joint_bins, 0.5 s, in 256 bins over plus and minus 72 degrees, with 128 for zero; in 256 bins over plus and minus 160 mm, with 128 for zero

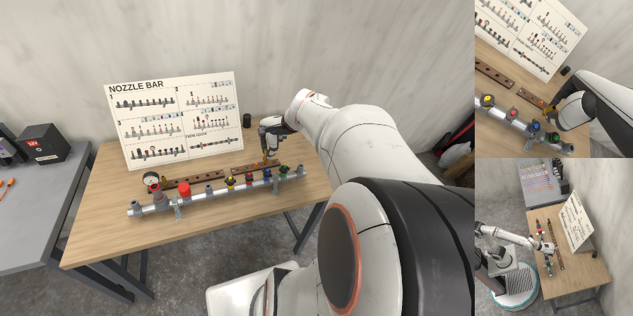R joints 25 -12 125 16 42 -54, 519 -129 176, 1 1 -100, 100 0 1, 2, tips 21 50 176, 23 83 178, 9 64 89, -15 60 80, -31 59 72. Torso joints 430. Base. Camera 19 133 681, 69 -20 -70, -28 -96 0

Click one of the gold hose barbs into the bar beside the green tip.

157 139 117 140 144 88 0 128 128 128 128 128 128 128 128 128 128 128 128 128 128 128 128 128 128 128
